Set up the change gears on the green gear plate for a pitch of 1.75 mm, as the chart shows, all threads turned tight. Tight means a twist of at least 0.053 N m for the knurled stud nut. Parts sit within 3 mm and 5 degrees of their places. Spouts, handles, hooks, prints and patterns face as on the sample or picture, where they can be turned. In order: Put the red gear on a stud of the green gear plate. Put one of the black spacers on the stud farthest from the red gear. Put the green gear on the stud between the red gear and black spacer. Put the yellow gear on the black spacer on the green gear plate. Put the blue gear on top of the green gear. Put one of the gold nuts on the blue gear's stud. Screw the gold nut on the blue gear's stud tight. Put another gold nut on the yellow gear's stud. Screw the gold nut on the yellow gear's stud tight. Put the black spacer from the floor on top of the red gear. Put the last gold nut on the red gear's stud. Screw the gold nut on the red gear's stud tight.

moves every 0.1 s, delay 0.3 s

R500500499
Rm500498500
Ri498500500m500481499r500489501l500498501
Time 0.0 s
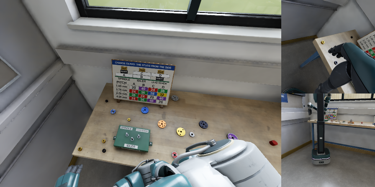C551 R432647248500600499458501591096t515488623i521606624m504606625r487607622l472604602e511633258 E475551

Ri496500500m500456485r500458494l502476507
Ri495500500m502445462r502437467l506446496
Rm502458456r503449447l507439468
Ri498500500m502482468r502476456l505460455
Rr501496479l501489465
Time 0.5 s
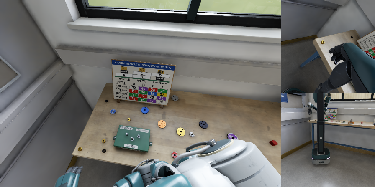C551 R432647248500600499458501591086t515488623i518605624m504573618r487578620l473590608e511633258 E475551

Rm500499494l500501483
Ri500499500m500500496r500501495
R500501505t500506501i500494501l501500496
R501503514t500511501i500489501
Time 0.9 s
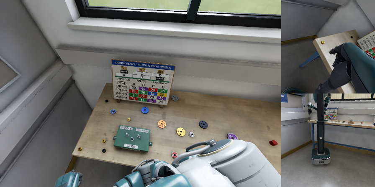C551 R432647248500600499458501591072t515488623i516605624m506544578r490540571l478539565e511633258 E475551

R501505528t500512501i499485498r500500499e507500521
R500508541500499500500t500511499i499486492e507496541
R500509551t500511494i500487485e507490558
R500510555500499500500t500513485i501489485e511487556
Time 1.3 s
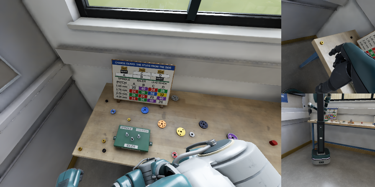C551 R432648253500600499458501591059t515496624i516596625m506544575r490540566l479539559e512634259 E475551

R500509555500499500500t501511484i502490491e515489542
R500510554500499500500t500508488i501491497e517489536
R500510554501499500500t501510494i501497499e516489533
R500510555501499500500t500504499i500499499e516489529
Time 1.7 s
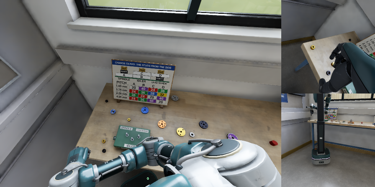C551 R432652274501600499457501590034t516512615i516578609m506544575r490540566l479539559e515630279 E475551

R500510554500499501500t500506498i501492497m500500498r500500499l500500499e515490524
R500510554500499500500t500499500i500497500m500499500r500499500l500500501e514489522
R500510554501499500500t501502500i500499501r500500501l500500501e511489520
R500509555501499500500i500502501m500500501r500500501e509488519
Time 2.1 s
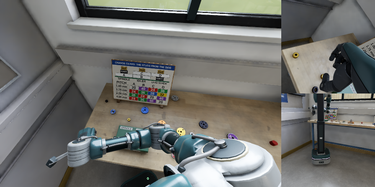C551 R432657298501600499455501590022t516521607i517572607m506544575r490540566l479539559e521625293 E475551

R500510554500499500500t500508498i501492497m500500498r500501498l500500498e506488518
R499509554500499501500t500501500i500501500m500501500r500500499l501500500e503487516
R499509554501499501500e500487515
R500510554501499500500i499505502m500500501r500500501l500500501e497487515
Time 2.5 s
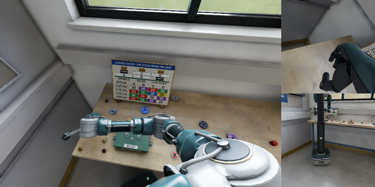C551 R432661321501600499454501589018t517523606i517569607m506543574r490540567l479539560e526621301 E475551

R500510554500499500500
R499509554500499500500
R499509553501498501500
R499510552
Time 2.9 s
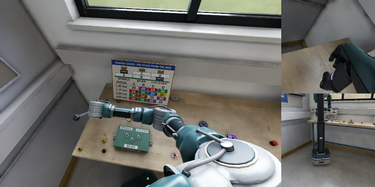C551 R432666345501600499453501588018t517524606i517570608m506544574r490540566l479539560e526615308 E475551

R500511547501499500500
R499512539
R499514528
R499515517
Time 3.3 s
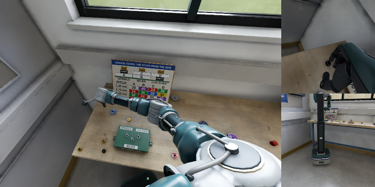C551 R432670368500600499451501587018t517524606i517570608m506543574r490540566l478539560e520609313 E475551

R500512507
R500505501
hold
hold
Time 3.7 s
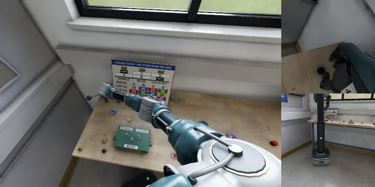C551 R432676380500600499451501587018t517524606i517570608m506543574r490540566l478539560e511604313 E475551

R500500498
hold
R500501498
R500507498
R501514498
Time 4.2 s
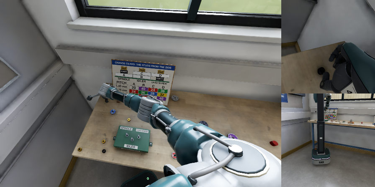C551 R432677380500600500451500587018t517524606i517570608m506543574r490540566l478539560e509604313 E475551

R501517498
R502517498
R501515498
R500511498e485493498
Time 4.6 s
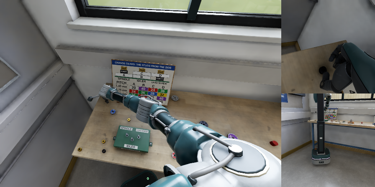C551 R432680380500600500451500587018t517524606i517570608m506543574r490540566l478539560e507604312 E475551

R500505498e490493500
hold
hold
hold
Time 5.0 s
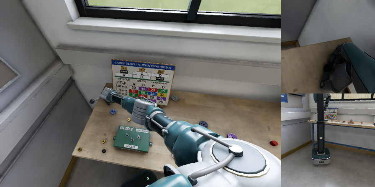C551 R432686381500600500451500587017t516524606i517569607m506543574r490540566l478539560e502603311 E475551

Rt501505501i500496501
hold
hold
Ri501496501
Ri501496501
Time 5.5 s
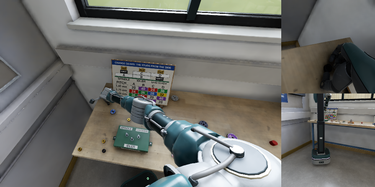C551 R432686381500600500451500587017t517524606i517569607m506543574r490540566l478539560e501602312 E475551

R502505497t501502500i501496501
Rt501503500i500496500
Rt501504501i500496501
Rt500503501i499498501
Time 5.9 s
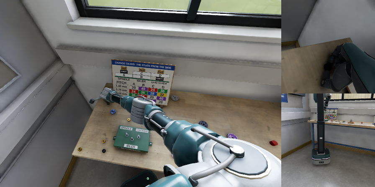C551 R432686381500600500451500587011t517528606i518564607m506543574r490540566l478539560e501602312 E475551

Rt500503499i500497499m500500499r500500499l500500499
Rt501507496i501493496m500500497r500500497l501500497
Rt501510495i502490495
R502503497m500500497r500500497l501501497
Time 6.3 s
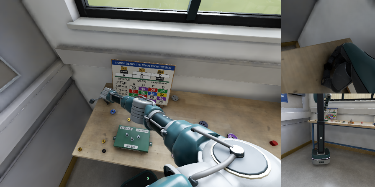C551 R432686381499600500451499587008t517530606i518562608m506543574r490540566l478539560e501602311 E475551

R502501497t501510496i502489496m500500497r500500497l501501497
R502496497m500500497
R502487497m500500497r500500497l500500498
R503474495
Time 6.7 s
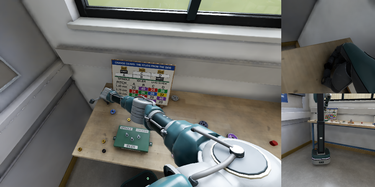C551 R432686381499600500451499587006t517531606i518562607m506543571r490540563l479540556e502602311 E475551

R505461493i502489494m500500497r500501497l500500498
R514462484500499500500
R525473471m500500497r500501498l500501498
R534487461
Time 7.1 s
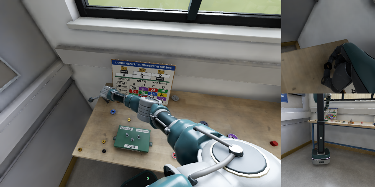C551 R433679379500600500451500587006t517531606i518562608m506543567r490540559l479540554e509604313 E475551

R536494458500498500500m500501498r499501498
R536498458e549508493
R535499458499498500500
R535500458
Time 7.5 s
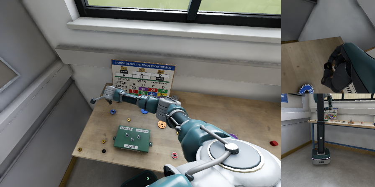C551 R444669368500600501450499586006t517531606i518562608m506543564r490541557l478541552e530608315 E475551

R536500458499498499500
R536500458
R536500459e541496486
R536500459500499500500
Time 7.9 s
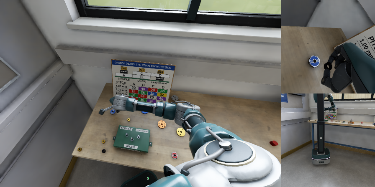C551 R459668350499600500448499585007t517531606i518562608m506544563r490542556l478541551e551611311 E475551

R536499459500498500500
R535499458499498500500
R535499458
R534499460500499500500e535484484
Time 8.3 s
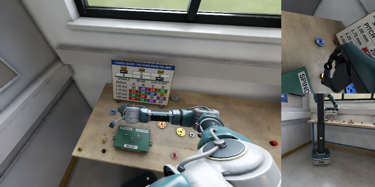C551 R475667333500600501446499584007t517531606i518562608m506544563r490542556l478541551e568610304 E475551

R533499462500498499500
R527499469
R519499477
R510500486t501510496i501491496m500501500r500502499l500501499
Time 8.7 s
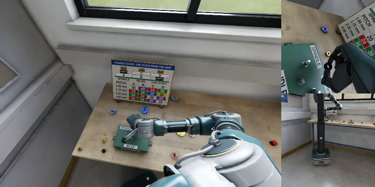C551 R489667317499600501444499583007t517531606i518562608m506544563r490542556l478541551e584606296 E475551

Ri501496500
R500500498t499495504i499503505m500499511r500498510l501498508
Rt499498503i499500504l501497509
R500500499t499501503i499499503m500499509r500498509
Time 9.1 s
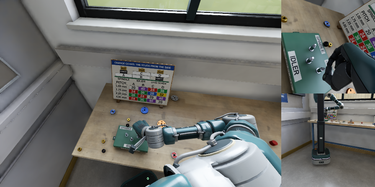C551 R497666308500600500443500582000t518540602i520552603m506545563r490543556l478542551e592601292 E475551

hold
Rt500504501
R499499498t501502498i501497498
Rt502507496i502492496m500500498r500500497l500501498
